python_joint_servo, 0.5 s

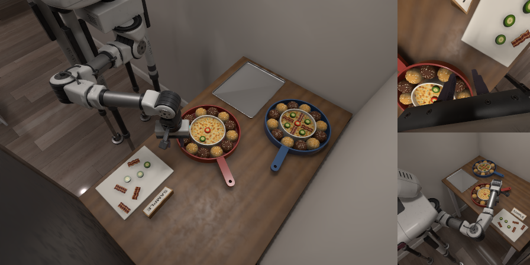R joints 77 101 -81 105 -78 95 77, 682 -194 85, 1 0 -100, -74 -67 -1, 37. Torso joints 573. Camera 1032 -456 830, -36 40 -84, 75 66 0
arm.servo_j([1.352, 1.761, -1.419, 1.834, -1.356, 1.657, 1.344])
arm.gripper.move(0.037)
torso.move(0.573)

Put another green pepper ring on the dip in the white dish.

arm.servo_j([1.550, 1.704, -1.436, 1.794, -1.420, 1.669, 0.857])
